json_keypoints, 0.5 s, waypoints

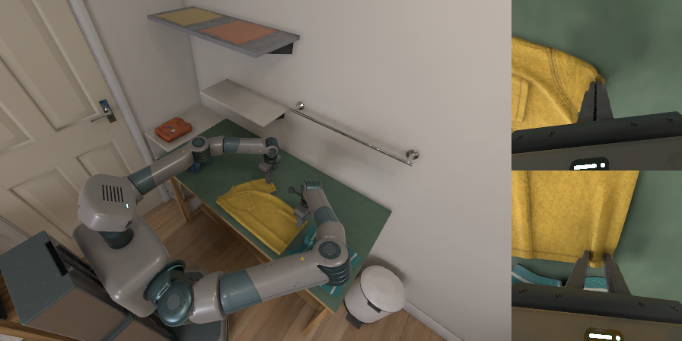R 665 -296 15, 0 0 -100, 100 -1 0, 31. L 762 -8 15, 0 0 -100, 100 0 0, 2. Base. Camera 75 -496 995, 52 44 -73, 66 -75 2
{"right": {"points": [664.9, -295.6, 134.8, 639.7, -295.6, 14.8, 690.2, -295.9, 14.9]}, "left": {"points": [761.7, -8.3, 134.7, 772.8, -8.0, 14.7, 751.0, -8.0, 14.7]}, "base": [0.0, 0.0, 0.000]}

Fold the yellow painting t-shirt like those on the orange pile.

{"right": {"points": [663.9, -296.3, 133.8, 642.4, -296.2, 13.8, 685.1, -296.4, 13.8]}, "left": {"points": [761.3, -8.4, 132.6, 771.3, -8.0, 12.6, 751.3, -8.0, 12.6]}, "base": [-0.2, 0.0, 0.000]}
